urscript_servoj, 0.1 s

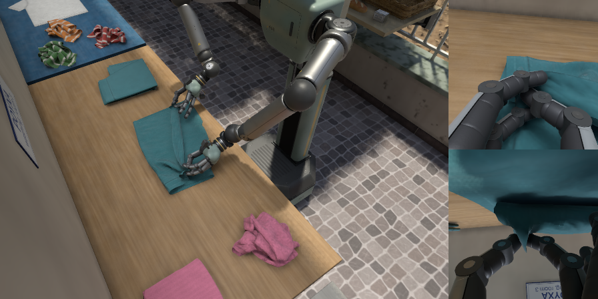R joints 92 36 -148 120 31 -73 14, 581 -177 900, 88 -1 -48, 1 100 0, 1, tips 0 -10 145, 23 81 144, 0 8 146, -23 78 145. L joints 91 27 -146 94 18 -59 -148, 721 183 889, 94 -1 -35, -1 -100 0, 0, tips 0 5 140, 23 16 138, 0 -10 149, -23 15 138. Torso joints 759. Base. Camera 1011 871 1898, -36 -53 -77, -83 56 -1
servoj([1.6049, 0.6254, -2.5763, 2.0907, 0.5494, -1.2754, 0.2477]) # right
rq_move(253) # right
set_thumb([0.000, -0.010, 0.145]) # right
set_index([0.023, 0.081, 0.144]) # right
set_middle([0.000, 0.008, 0.146]) # right
set_ring([-0.023, 0.078, 0.145]) # right
servoj([1.5821, 0.4736, -2.5447, 1.6331, 0.3184, -1.0300, -2.5825]) # left
rq_move(255) # left
set_thumb([0.000, 0.005, 0.140]) # left
set_index([0.023, 0.016, 0.138]) # left
set_middle([0.000, -0.010, 0.149]) # left
set_ring([-0.023, 0.015, 0.138]) # left
set_torso([0.759])
set_base([0.000, 0.000, 0.0000])

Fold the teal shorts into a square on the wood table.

servoj([1.6072, 0.6239, -2.5828, 2.0909, 0.5544, -1.2754, 0.2477]) # right
rq_move(255) # right
set_thumb([0.000, 0.021, 0.124]) # right
set_middle([0.000, -0.036, 0.112]) # right
set_ring([-0.023, 0.077, 0.145]) # right
servoj([1.5805, 0.4719, -2.5450, 1.6323, 0.3194, -1.0315, -2.5821]) # left
set_thumb([0.000, -0.012, 0.128]) # left
set_middle([0.000, 0.016, 0.136]) # left
set_ring([-0.023, 0.016, 0.138]) # left
